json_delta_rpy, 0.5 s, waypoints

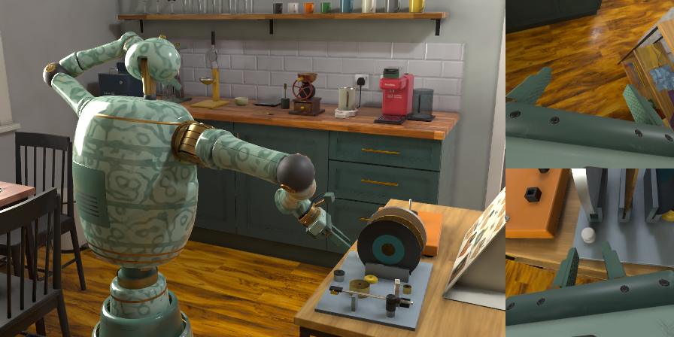R 389 -507 51, 48 -61 -64, -78 -62 1, 36. L 410 321 442, 66 -16 -73, -24 -97 -1, 110. Base. Camera -886 -1412 724, 68 68 -28, 71 -71 -1

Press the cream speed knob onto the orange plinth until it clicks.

{"right": {"position": {"x": 7.5, "y": -8.5, "z": -7.2}}, "left": {"position": {"x": 0.0, "y": -0.1, "z": 0.0}}}
